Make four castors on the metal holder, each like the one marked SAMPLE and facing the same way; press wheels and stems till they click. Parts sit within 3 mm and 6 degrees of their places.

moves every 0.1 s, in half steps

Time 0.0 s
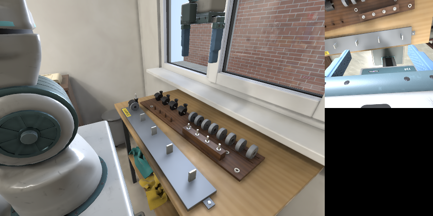C528 R524517358500600500544500410110e458432306

hold
R500502500
R500512500e500512500
R500524500e500524500
R500534500e500536500
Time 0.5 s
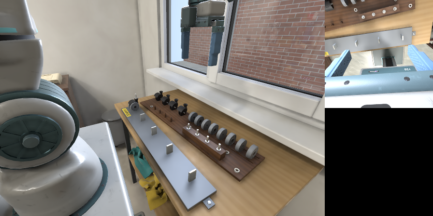C528 R524520358500600500544500410110e458434306

R500542500e500540500
R500552500e501544501
R500554500e503544503
R500548500e501544501
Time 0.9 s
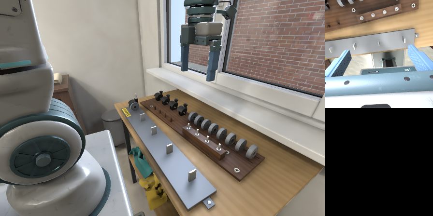C528 R524530358500600500544500410110e458443306

R500542500e500544500
R500542500e499544499
R500544500e500544500
R500542500e499544499
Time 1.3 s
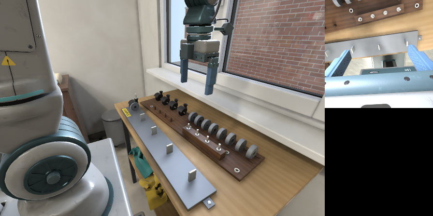C528 R524540358500600500544500410110e458452306

R500542500e499544499
R500542500e499544499
R500544500e500544500
R500544500e500544500
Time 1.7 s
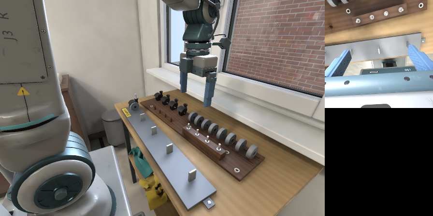C528 R524549358500600500544500410110e458462306

R500544500e500544500
R500544500e500544500
R501544499e500544500
R499542499e500544500
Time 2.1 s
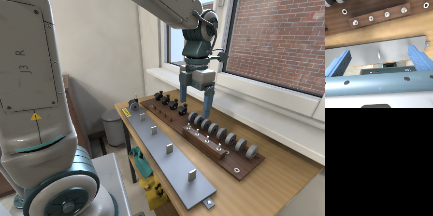C528 R524558358500600500544500410110e458471306

R500542500e500544500
R500540500e499544499
R500532500e497544497
R500518500e497530497
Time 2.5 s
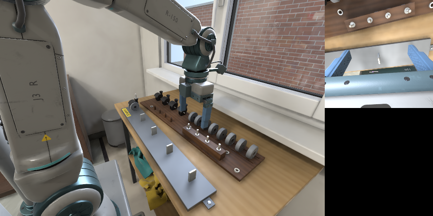C528 R524566358500600500544500410110e458480306

hold
R500502500
hold
hold
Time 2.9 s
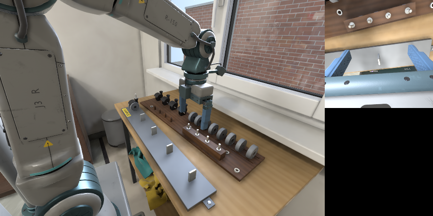C528 R524567358500600500544500410110e458481306

hold
R501504513
R500506531500498500500
R500512561500496500500
R502516582500494500460
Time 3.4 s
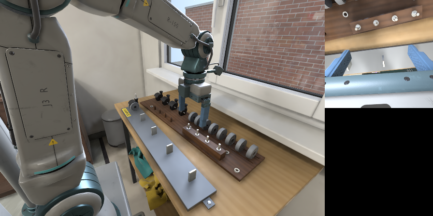C528 R524568364500600500545500411110e461482309

R501520596500492500460
R500520600500492500460e541518560
R500520603500492500476
R501520605501494499500
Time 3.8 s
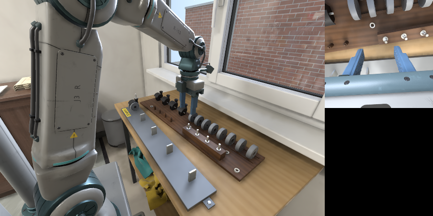C528 R523572382500600500549500413057e470486321

R501520602501494499500
R501520602501492499500
R500520600500492500500
R500518592500494500500
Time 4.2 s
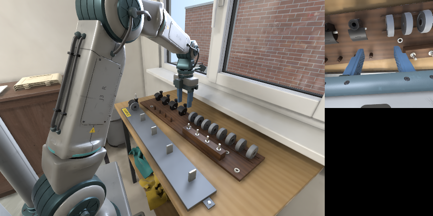C528 R523576404500600500554500416056e478493335

R500514569500496500500
R501508544
R501502521503498500500
hold
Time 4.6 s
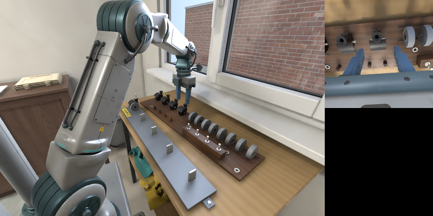C528 R523578417500600499556500417056e481498343

R500500500
hold
R500504500
R499524499
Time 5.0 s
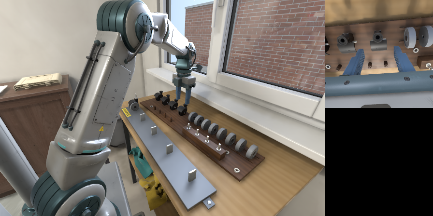C528 R523578417500600500556500417056e481498343

R497548497
R499554499
R500544500
R500530500
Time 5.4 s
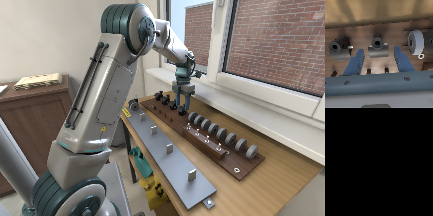C528 R523588417500600500556500417056e482499345

R500516500
R500506500
hold
R499500499500500500468
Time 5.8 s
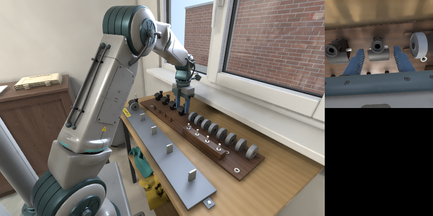C528 R523590417500600500556500417056e483500345

hold
R500500500
hold
hold
hold
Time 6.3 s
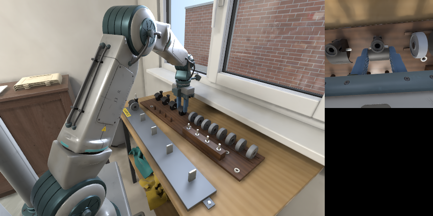C528 R522590417500600500556500417037e483500345

R500492500
R500484500
R500466500
R499456493
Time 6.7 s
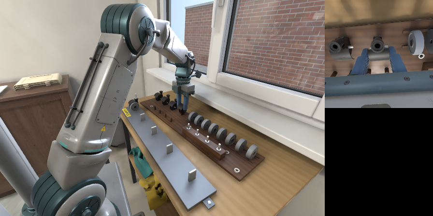C528 R522586417500600500556500417037e482499344

R491454462
R483464428500502500500
R477476405500504500500
R478488402499506501500
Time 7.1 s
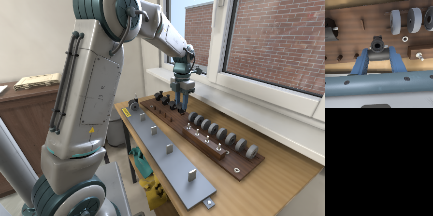C528 R519579402500600501555501416037e476491333

R476494401
R478494399499504501500
R478492399500504500500
R476492401500504500500
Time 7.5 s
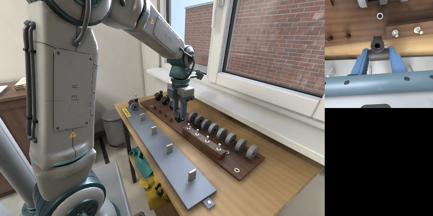C528 R515578381500600501552501415037e467485319

R476494401499504499500
R476494401497504500500
R477494405499504501500
R479494415
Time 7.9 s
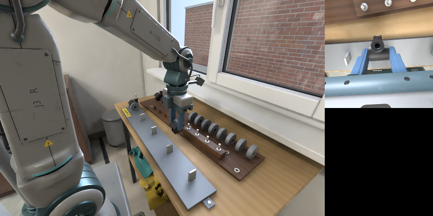C528 R510577360500600501550501413037e455481305

R484496435499502501500
R489498457
R496500479
hold
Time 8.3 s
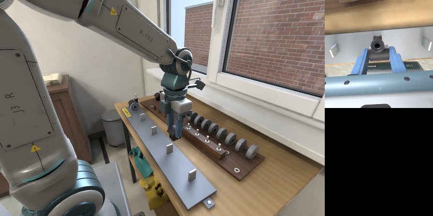C528 R509576352500600500549500413037e449481299

hold
hold
R490500496
R479504490501502499500
R472506485
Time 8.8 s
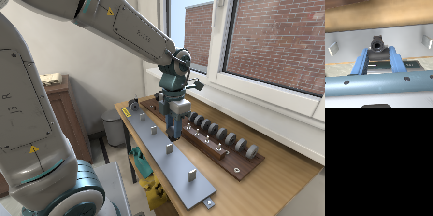C528 R507577352500600500549500413037e447481298

R475506485
R486510491
R494516497
R500520500
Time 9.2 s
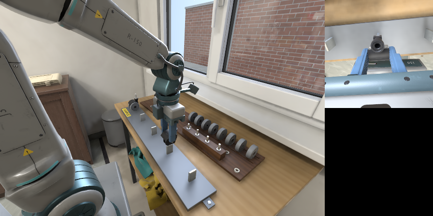C528 R503579350500600500548500413037e445481296

R500524500
R500530500
R500534500
R500526500
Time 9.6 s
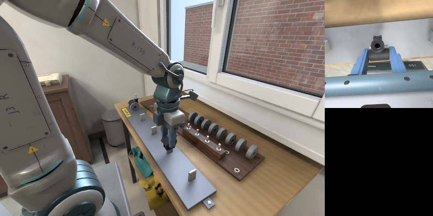C528 R503585350500600500548500413037e448481298

R500514500500500500513
hold
hold
R500500500
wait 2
R500496500
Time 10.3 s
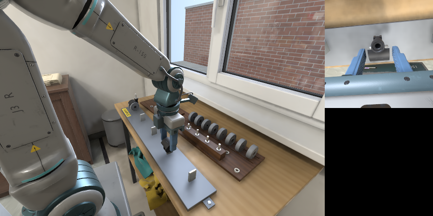C528 R503587350500600500548500413050e449481299

R500488500
R501478499
R501468504
R501454533
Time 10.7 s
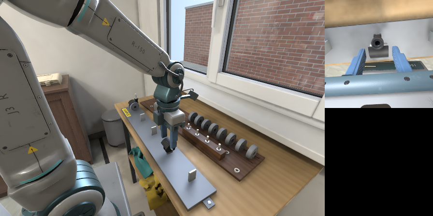C528 R503584350500600500548500413050e447481298

R500446564500498500500
R500456586
R500472598500496500500
R500488603
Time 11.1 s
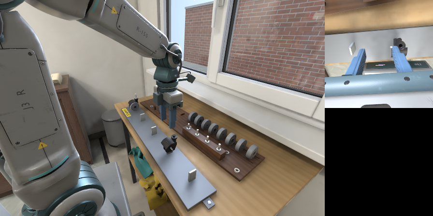C528 R503574363500600500549500413050e452481303

R500498606
R500502606500498500500
R500504606500496500500
R501504605
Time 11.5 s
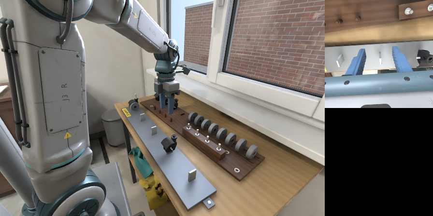C528 R502574388500600499551499414050e462483317

R501502605503496500506
R501502605
R501502605
R500504606500498500500
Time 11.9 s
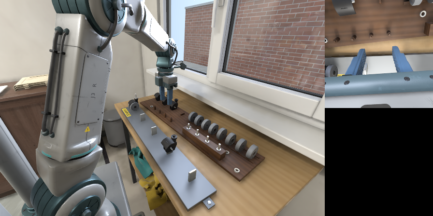C528 R502574410500600500553500415056e471489332

R500502606500496500500
R500502606
R503504603501498499500
R501508599501496499500
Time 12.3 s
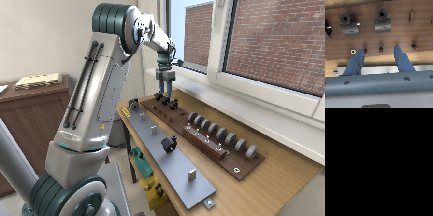C528 R502575432500600499555500416056e477500350

R500512592
R500516569
R499516542
R501508518
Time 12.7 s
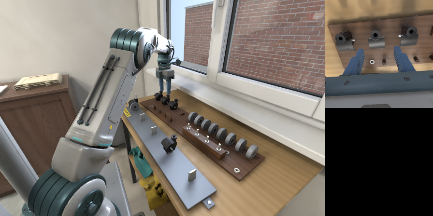C528 R501578447500600499556500417056e479511363

hold
hold
hold
R499528499
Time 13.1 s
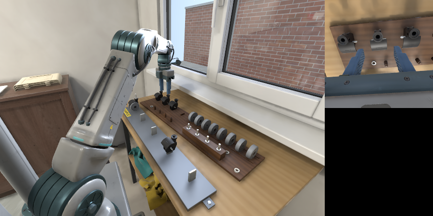C528 R501578448500600500556500417056e479512363

R499554499
R500558500
R500544500
R500528500
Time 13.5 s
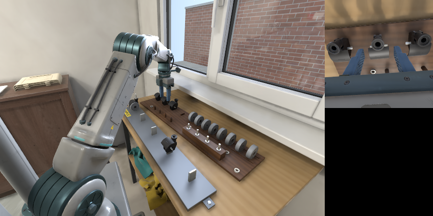C528 R501589448500600500556500417056e479513364

R500516500
R500506500
hold
hold
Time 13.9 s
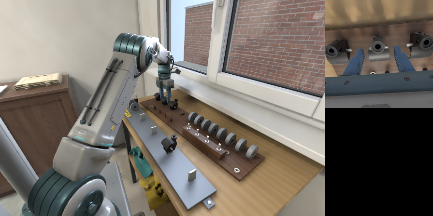C528 R501590448500600500556500417056e480514365

R500500500500500500468
hold
hold
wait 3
R500492500
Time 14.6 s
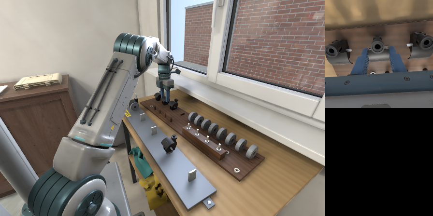C528 R501591448500600500556500417037e480514365

R500482500
R500466500
R496454493
R478454463500502500500
